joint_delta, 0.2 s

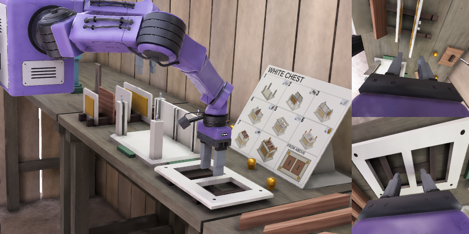R joints 110 65 42 107 -71 -69 55, 454 -348 881, 0 0 -100, -3 100 0, 52. L joints 92 55 87 88 -54 -107 -22, 558 310 1025, 0 -1 -100, 100 3 0, 42. Torso joints 820. Base. Camera -353 -1617 1417, 46 85 -26, 88 -47 5

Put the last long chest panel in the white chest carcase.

R499499500499500501500500 L477540501446478522396500 B500500500
